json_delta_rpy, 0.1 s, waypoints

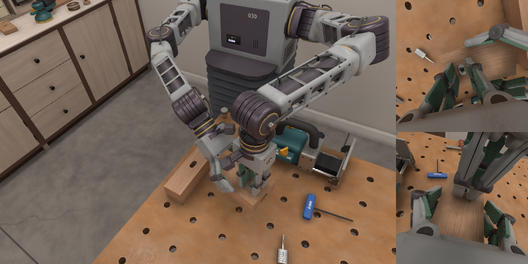R 692 295 117, 18 75 -63, 97 -23 0, 90. L 700 336 139, -3 2 -100, -20 -98 -1, 26. Camera 1087 494 741, -55 -45 -71, -55 83 -9

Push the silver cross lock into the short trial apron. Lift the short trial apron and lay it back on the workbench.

{"right": {"position": {"x": 2.0, "y": -0.2, "z": -9.0}, "rotation": {"roll": -0.1, "pitch": -0.2, "yaw": -0.1}, "grip": 0.72}, "left": {"position": {"x": 2.4, "y": 15.4, "z": 19.1}, "rotation": {"roll": 0.0, "pitch": -0.1, "yaw": 0.0}}}
